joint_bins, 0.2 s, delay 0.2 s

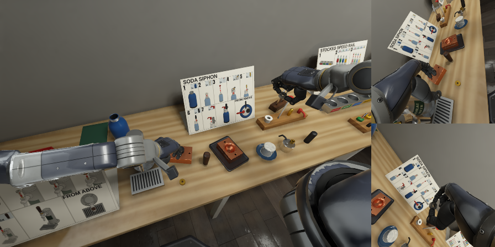R joints 107 85 -71 109 89 -58 -18, 421 -458 376, 27 -20 -94, 94 27 21, 9, tips 17 30 106, 18 62 108, 6 45 64, -10 42 58, -22 41 52. L joints 21 81 -104 108 49 -52 48, 398 -59 187, 0 0 -100, -62 79 0, 45, tips 15 -17 125, 24 -76 126, 6 -77 125, -10 -40 66, -21 -39 60. Torso joints 667. Base. Head -17 49. Camera 108 -25 726, 63 -20 -75, -30 -95 0

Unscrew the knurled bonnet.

128 128 128 128 128 128 128 14 128 128 128 128 128 128 128 128 128 128 128 128 128 128 128 137 138 135 122 178 135 62 119 128 128 128 128 128 128 128 128 128 128 128 128 128 128 128 128 128 128 128 128 128
